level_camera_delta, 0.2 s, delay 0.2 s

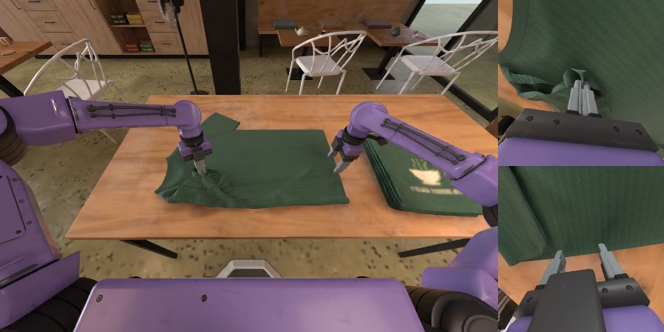R 332 507 384, 0 100 0, 0 0 100, 65. L -175 503 345, 0 98 -20, 88 9 46, 3. Base. Head 0 54. Camera 542, 0 81 58, 100 0 0

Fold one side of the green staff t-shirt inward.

R500500500 L500477508500500500499 B500500500
